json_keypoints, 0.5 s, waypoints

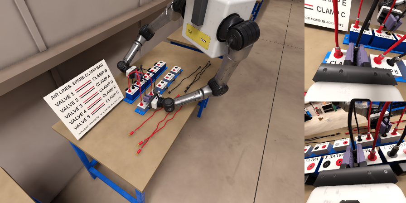R 339 -243 106, -48 87 -10, 87 49 1, 12. L 384 -47 73, 56 -82 -12, -83 -56 0, 12. Base. Camera 716 713 885, -31 -63 -71, -90 44 1
{"right": {"points": [396.8, -347.4, 118.1, 324.8, -250.8, 105.6, 353.1, -235.1, 105.8]}, "left": {"points": [316.6, 51.2, 88.1, 370.2, -56.4, 73.2, 396.9, -38.3, 73.4]}, "base": [0.0, 0.0, 0.000]}

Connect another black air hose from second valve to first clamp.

{"right": {"points": [396.5, -347.7, 113.1, 329.8, -248.2, 100.5, 347.3, -238.5, 100.6]}, "left": {"points": [316.1, 52.1, 82.8, 374.8, -52.0, 67.9, 391.4, -40.7, 68.0]}, "base": [-0.1, -0.1, 0.000]}
